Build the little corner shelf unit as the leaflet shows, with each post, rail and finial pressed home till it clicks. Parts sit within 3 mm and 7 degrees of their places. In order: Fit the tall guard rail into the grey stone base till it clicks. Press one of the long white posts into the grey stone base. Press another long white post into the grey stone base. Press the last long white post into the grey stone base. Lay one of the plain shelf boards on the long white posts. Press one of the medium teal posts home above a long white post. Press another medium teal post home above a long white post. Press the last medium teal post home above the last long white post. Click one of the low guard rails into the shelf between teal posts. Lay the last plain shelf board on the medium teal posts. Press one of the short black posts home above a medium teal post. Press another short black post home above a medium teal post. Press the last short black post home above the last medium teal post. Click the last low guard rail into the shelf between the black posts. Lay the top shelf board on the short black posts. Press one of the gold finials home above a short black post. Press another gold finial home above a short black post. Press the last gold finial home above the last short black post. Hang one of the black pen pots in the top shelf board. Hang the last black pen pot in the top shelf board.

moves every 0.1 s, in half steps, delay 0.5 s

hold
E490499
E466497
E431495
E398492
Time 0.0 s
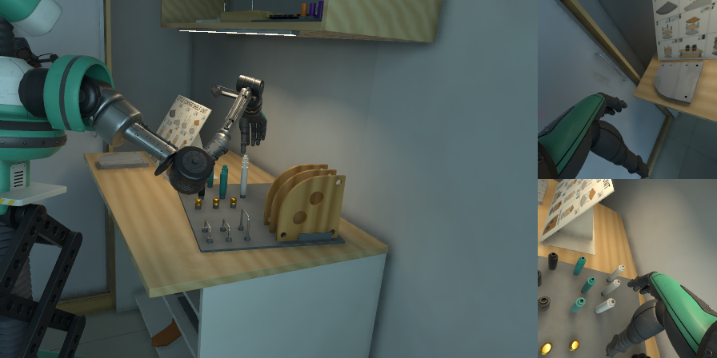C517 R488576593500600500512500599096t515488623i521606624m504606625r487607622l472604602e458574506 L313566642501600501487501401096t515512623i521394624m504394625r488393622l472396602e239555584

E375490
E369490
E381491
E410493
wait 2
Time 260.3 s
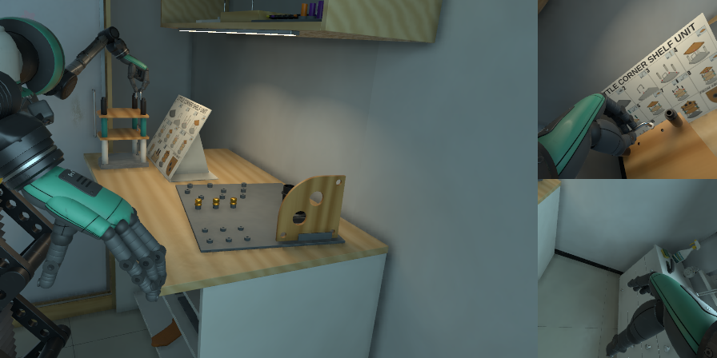C517 R457566362500600500599500511096t515488623i521606624m504606625r487607622l472604602e362559372 L374556695500600499413500450002t515463624i524446626m506447625r490457556l478458551e333541613

L509526495495506504500
L509530495493506504500
L507526496494504502500
L504518499
L502514499
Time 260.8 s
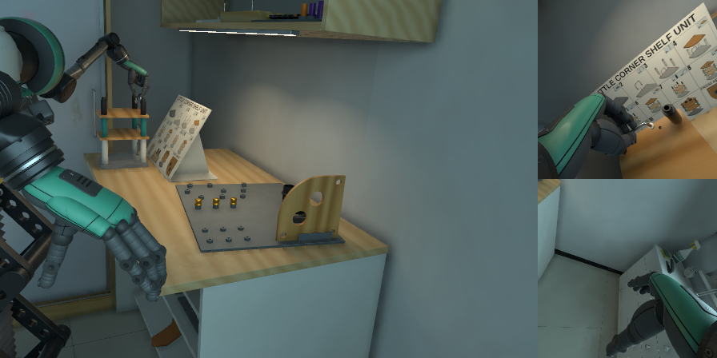C517 R457566362500600500599500511096t515488623i521606624m504606625r487607622l472604602e362559372 L374559694500600499413499450002t515463624i524446626m506447625r490457556l478458551e333543612

L500510500500502500500
L500510500
L500506500
Lt500491497i499505498m500503499
hold
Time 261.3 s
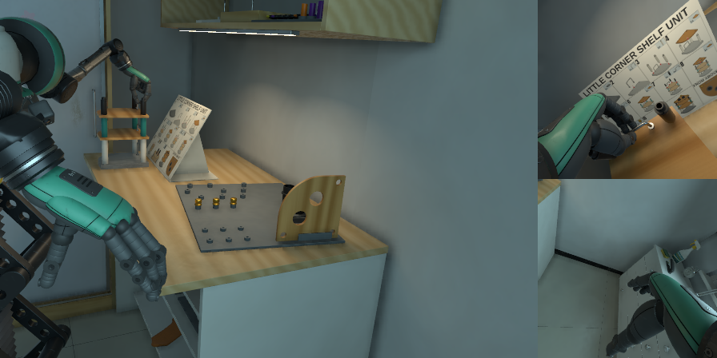C517 R457566362500600500599500511096t515488623i521606624m504606625r487607622l472604602e362559372 L376565693498600496412496453002t515463624i524446626m506447625r490457556l478458551e333543612

hold
Lt500495498i499502499m500502499
L500500500t501500500i499500500m500500499
Lt500501500i500499500m500499500
L500498500t500502500i500498500m500498500
L500496500t500502500i500498500m500498500
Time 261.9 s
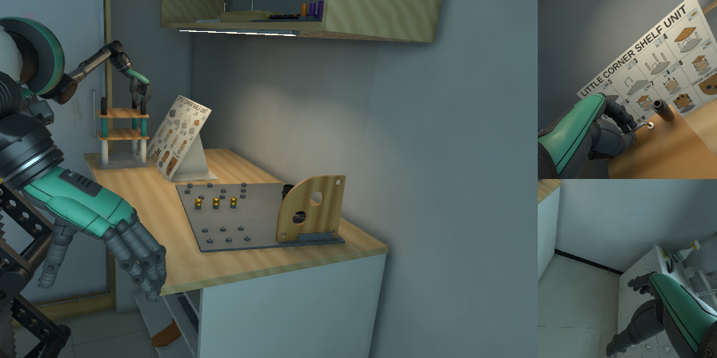C517 R457566362500600500599500511096t515488623i521606624m504606625r487607622l472604602e362559372 L376566693497600496411496454004t515464624i523446626m506446625r490457556l478458551e333544612

L500492500t500503500i500497500m500497500
L500490500i500495500m500495500r500501502l500501501
L500490500t500501500r500502504l501502504
Lt500499500i500497500r500503505l501503504
Lr500501506l501501505
Lt500498500i500503500m500502500r500501507l501500505
Lt500496500i500505500m500504500r500500505
L500498500t500496500i500505500
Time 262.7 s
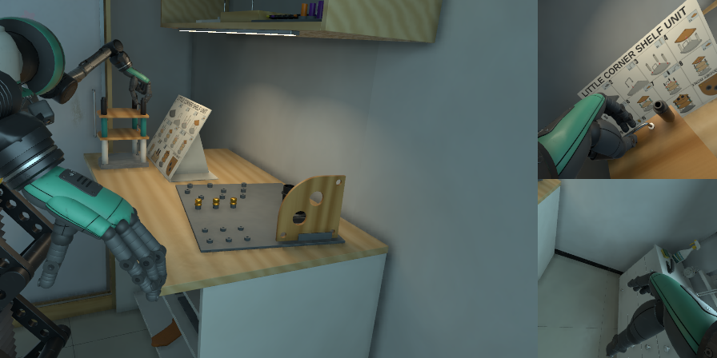C517 R457566362500600500599500511096t515488623i521606624m504606625r487607622l472604602e362559372 L376565693497600496411496454012t515468624i524441625m506441625r490457557l478459552e333543612

Lt500496500i500506500m500504500l500500501
Lt500496500i500505500m500504500
Li500505499m500504500
L500500500t500496500m500504500
L500506500t500496500i500501500
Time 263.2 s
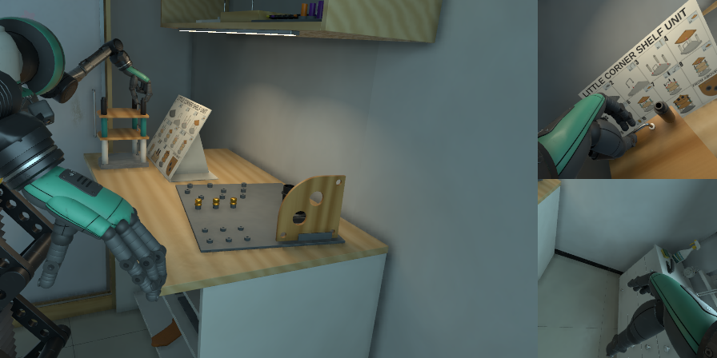C517 R457566362500600500599500511096t515488623i521606624m504606625r487607622l472604602e362559372 L376565693497600496411496454007t515465624i524443626m506443625r490460566l479461559e333543612

L500512500t500495498i499502499m500502499
L500518500t501494498i499503499r500500498l500500499
L498524501l500500498
L498528501r500500497
L498532501
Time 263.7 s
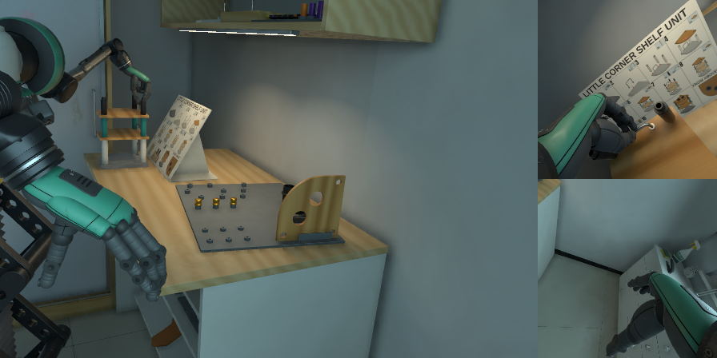C517 R457566362500600500599500511096t515488623i521606624m504606625r487607622l472604602e362559372 L376564693497600496411496454000t515460624i524449625m506448625r490460566l479461560e333543612

hold
hold
hold
L498514504t501494498l501500499
L500500503t501496498i499502499l500500499
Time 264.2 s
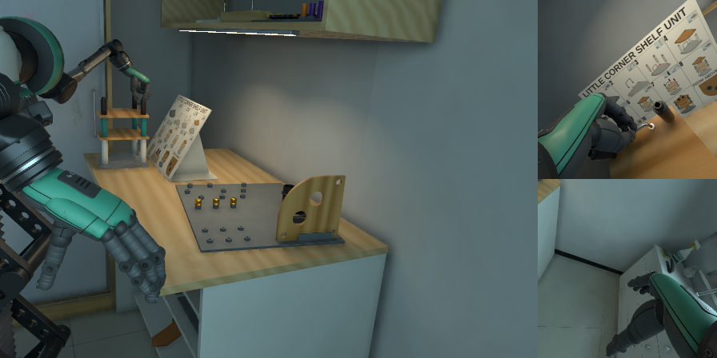C517 R457566362500600500599500511096t515488623i521606624m504606625r487607622l472604602e362559372 L376565693498600497411497454000t515460624i524449625m506449624r490460564l478461558e333544612

L500498503t500499500i500501500l500499500
Lt500501500i500499500m500499500l500500501
Lt500502500i500498500m500498500
Lt500502500i500497500m500497500
L500500500t500503500i500497500m500497500
Lt500506500i500492500m500494500r500500501
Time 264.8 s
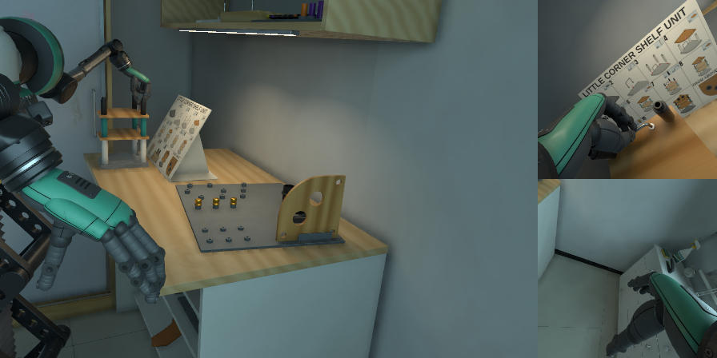C517 R457566362500600500599500511096t515488623i521606624m504606625r487607622l472604602e362559372 L376565693497600496411496454000t515460624i523450625m506449624r490460563l479461557e334543612

Lm500494500r500500502l500500501
Lt500503500m500495501r500500502
Lm500497501r500500502l500500501
hold
L500504500i500499500l501500501
